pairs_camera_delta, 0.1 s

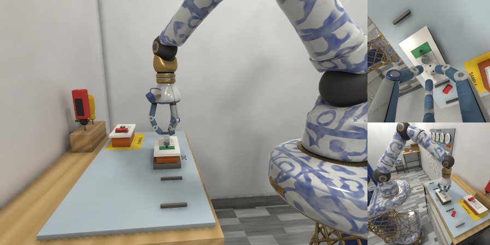R -54 23 635, 1 97 25, -60 -19 78, 29, tips 0 -21 147, 19 12 148, -20 13 148. Base. Camera 302, 1 -96 -27

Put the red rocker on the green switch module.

position x=-3 y=-4 z=+55 rotation rx=-4.3 ry=-0.6 rz=-3.6 grip=+27 thumb thumb_x=+0 thumb_y=-15 thumb_z=+0 index index_x=+12 index_y=+6 index_z=-1 middle middle_x=-12 middle_y=+6 middle_z=-1 | base forward=+0 left=+0 turn_left=+0.0
